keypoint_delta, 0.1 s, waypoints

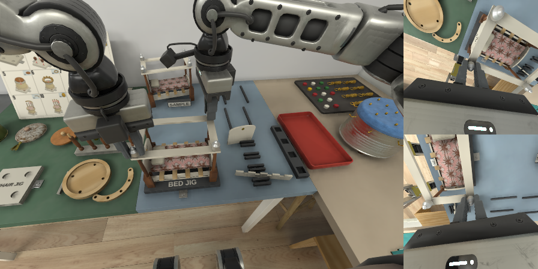R 20 267 309, 0 100 0, -22 0 98, 16. L -139 267 192, 0 100 0, 96 0 29, 16. Base. Head -6 49. Camera 445, 0 75 66, 100 0 0

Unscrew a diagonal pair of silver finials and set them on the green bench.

R500500500511500526490500473 L501500499471500509526500493 B500500500 E498499
